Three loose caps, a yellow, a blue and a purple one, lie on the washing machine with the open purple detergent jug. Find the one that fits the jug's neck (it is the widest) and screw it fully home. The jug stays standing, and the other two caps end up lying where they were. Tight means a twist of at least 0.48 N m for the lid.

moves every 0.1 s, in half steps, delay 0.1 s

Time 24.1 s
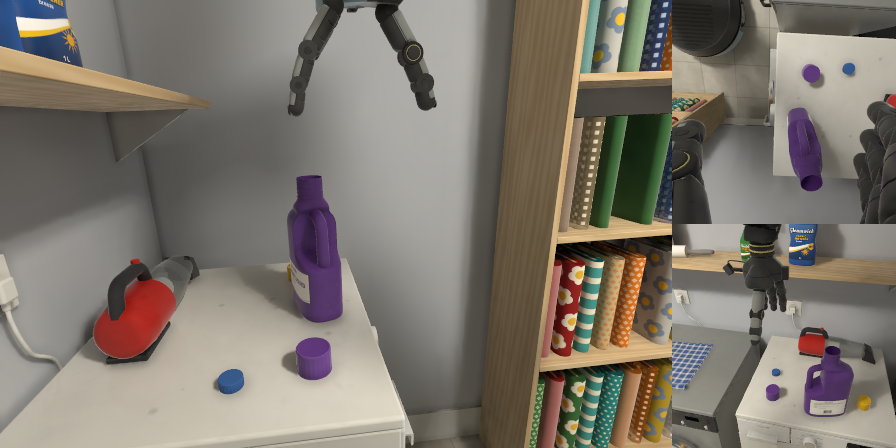C514 R509488380499600500400499491153t500408676i530590678m500590678r470590678e605360352

hold
R498510499500494500500t500503500i500497500m500497500r500497500
R494524498500484500500t500507500i500493500m500493500r500493500
R490544497500470500500t500510500i500490500m500490500r500490500
R487558496500460500500t500510499i500490499m500490499r500490499
R483574495500452500500t500509499i500490499m500490499r500490499
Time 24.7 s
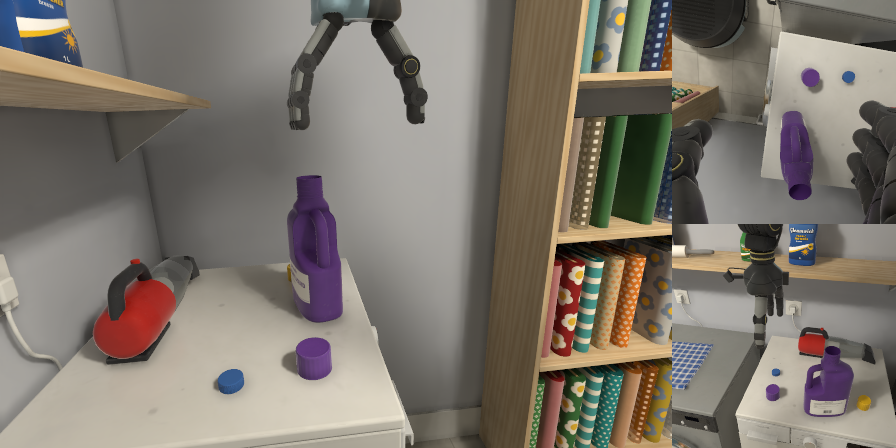C514 R508494379500600500403500476142t500416677i530581679m500581679r470581679e603362354

R479584493500444500500t500507500i500490500m500490500r500490500
R477592493500440500500t500507500i500490500m500490500r500490500
R475596492499438502500t500507500i500489500m500489500r500489500
R475596492499436502500t500507500i500489500m500489500r500489500
R477596493499436502500t500508499i500489500m500489500r500489500
